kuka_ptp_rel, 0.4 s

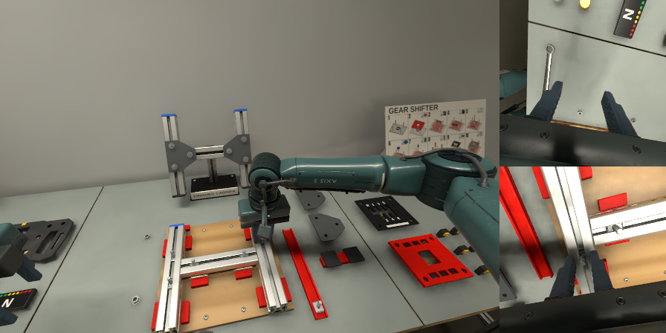R joints 79 33 -93 101 -101 84 -110, 440 -109 916, 0 0 -100, 0 100 0, 22. L joints 78 80 -79 125 87 -90 -46, 349 336 992, 0 0 -100, 100 0 0, 58. Torso joints 438. Base. Camera 115 -16 1382, 79 -15 -59, -18 -98 0

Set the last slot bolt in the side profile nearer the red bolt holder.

R: PTP_REL {A1 1.94, A2 4.14, A3 1.29, A4 7.11, A5 1.83, A6 2.40, A7 2.54}
R: GRIP(26.0)
L: PTP_REL {A1 0.02, A2 -0.01, A3 0.02, A4 0.04, A5 0.01, A6 -0.03, A7 0.05}
